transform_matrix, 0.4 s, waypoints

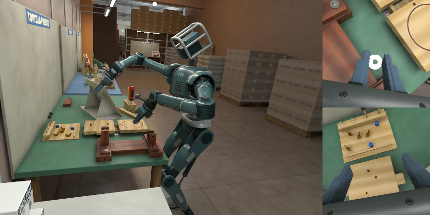R 643 -94 1067, 65 -2 -76, -4 -100 0, 82. L 418 171 948, 40 -42 -82, -72 -69 0, 21. Base. Camera 639 1303 1387, -30 -91 -29, -96 28 8
right matrix: 0.762 -0.036 0.647 0.643 -0.029 -0.999 -0.021 -0.094 0.647 -0.002 -0.762 1.067; gripper: 0.082
left matrix: 0.567 -0.720 0.400 0.418 -0.587 -0.694 -0.416 0.171 0.578 0.001 -0.816 0.948; gripper: 0.021
base: 0.000 0.000 0.000

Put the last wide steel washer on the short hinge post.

right matrix: 0.761 -0.036 0.648 0.643 -0.029 -0.999 -0.021 -0.094 0.648 -0.002 -0.762 1.068
left matrix: 0.567 -0.720 0.400 0.418 -0.587 -0.694 -0.417 0.171 0.578 0.001 -0.816 0.948; gripper: 0.017
base: -0.029 0.062 -0.001
